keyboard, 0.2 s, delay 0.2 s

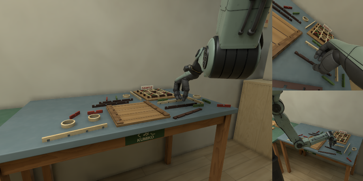R 264 215 767, 0 100 -2, -36 2 93, 21, tips 19 36 148, 31 76 150, 8 76 150, -14 49 79. Base. Camera 278, 0 22 98, 100 0 0

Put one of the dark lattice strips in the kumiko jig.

> d1 f5 w1
